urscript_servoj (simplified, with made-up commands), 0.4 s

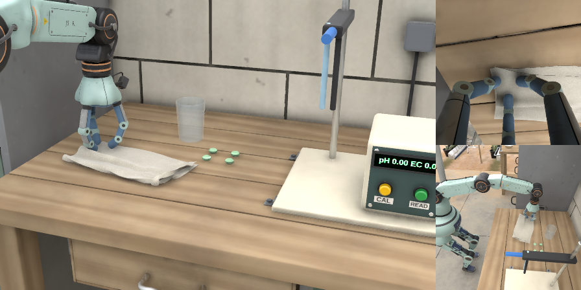R joints 1 58 34 1 81 126, 662 -13 17, -4 1 -100, -61 -79 2, 30, tips 0 -22 146, 19 11 146, -20 12 146. Torso joints 232. Camera -298 -609 463, 88 30 -38, 32 -95 0
servoj([0.0220, 1.0172, 0.5909, 0.0115, 1.4083, 2.2050])
rq_move(202)
set_thumb([0.000, -0.022, 0.146])
set_index([0.019, 0.011, 0.146])
set_middle([-0.020, 0.012, 0.146])
set_torso([0.232])

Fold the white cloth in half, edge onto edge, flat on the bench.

servoj([0.0221, 1.0181, 0.5902, 0.0113, 1.4088, 2.2050])
rq_move(170)
set_thumb([0.000, -0.023, 0.146])
set_middle([-0.045, 0.026, 0.150])
